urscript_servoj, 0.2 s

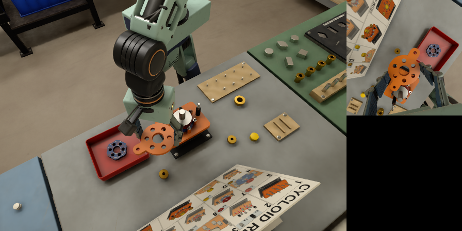R joints 11 37 -51 107 37 52 -20, 335 -364 152, 2 -2 -100, -87 -50 -1, 94. Torso joints 422. Base. Camera 566 -515 682, -39 36 -85, 73 69 -4
servoj([0.1901, 0.6538, -0.8964, 1.8721, 0.6505, 0.9111, -0.3447])
rq_move(82)
set_torso([0.422])
set_base([0.000, 0.000, 0.0000])

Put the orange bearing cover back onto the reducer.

servoj([0.0348, 0.5521, -0.9704, 1.9941, 0.5936, 0.8926, -0.2716])
rq_move(99)
